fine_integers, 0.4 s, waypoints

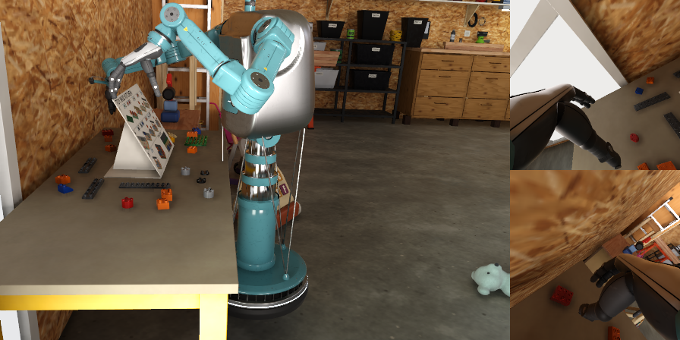R 535 -525 837, -1 1 -100, -7 -100 -1, 47, tips 15 16 124, 22 78 126, 4 78 125. L 501 328 1041, 0 0 -100, -100 -8 0, 96, tips 15 12 123, 21 -106 124, 4 -106 125. Base. Camera 612 1556 1223, -34 -89 -31, -94 34 5
53541,-52464,83702,-31316,1133,185,4691,1457,1586,12404,2157,7775,12557,388,7780,12500,50077,32836,104083,-23065,21268,10,9600,1515,1198,12309,2121,-10567,12424,411,-10620,12530,0,0,0

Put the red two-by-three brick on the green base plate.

55896,-53230,77730,-31335,-2273,-24,4833,1466,1499,12404,2155,7839,12558,390,7834,12496,50084,32830,104081,-23029,21307,23,9600,1515,1198,12310,2121,-10567,12424,411,-10620,12530,-25,4,0
